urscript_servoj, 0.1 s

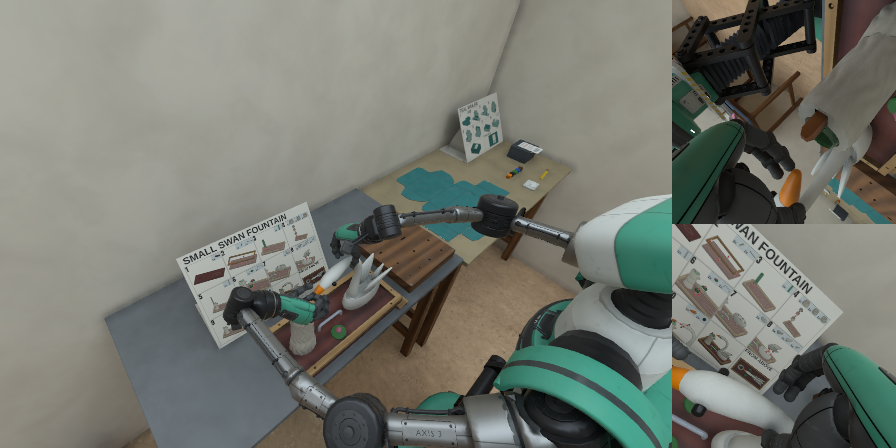R joints 85 0 -74 75 42 -92 70, 546 113 228, -2 -1 -100, 100 -4 -2, 35, tips 15 21 125, 23 71 126, 7 71 126, -10 39 64, -22 40 58. L joints 62 41 -45 52 119 -108 160, 538 229 183, 30 -92 -25, 88 16 45, 31, tips 15 -24 125, 23 -70 126, 6 -70 125, -10 -40 65, -22 -39 59. Torso joints 312. Base. Camera 158 558 889, 51 -53 -67, -69 -72 4
servoj([1.4812, -0.0019, -1.2922, 1.3031, 0.7382, -1.6090, 1.2160]) # right
rq_move(162) # right
set_thumb([0.015, 0.021, 0.125]) # right
set_index([0.023, 0.071, 0.126]) # right
set_middle([0.007, 0.071, 0.126]) # right
set_ring([-0.010, 0.039, 0.064]) # right
set_little([-0.022, 0.040, 0.058]) # right
servoj([1.0874, 0.7230, -0.7833, 0.9096, 2.0838, -1.8812, 2.7927]) # left
rq_move(172) # left
set_thumb([0.015, -0.024, 0.125]) # left
set_index([0.023, -0.070, 0.126]) # left
set_middle([0.006, -0.070, 0.125]) # left
set_ring([-0.010, -0.040, 0.065]) # left
set_little([-0.022, -0.039, 0.059]) # left
set_torso([0.312])
set_base([0.000, 0.000, 0.0000])

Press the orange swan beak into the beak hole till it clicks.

servoj([1.4812, -0.0027, -1.2925, 1.3024, 0.7380, -1.6088, 1.2161]) # right
set_thumb([0.015, 0.022, 0.125]) # right
set_index([0.023, 0.072, 0.126]) # right
set_ring([-0.010, 0.039, 0.066]) # right
set_little([-0.022, 0.039, 0.059]) # right
servoj([1.0884, 0.7322, -0.7797, 0.9046, 2.0854, -1.8934, 2.7866]) # left
set_thumb([0.015, -0.023, 0.125]) # left
set_ring([-0.010, -0.041, 0.066]) # left
set_little([-0.021, -0.039, 0.060]) # left
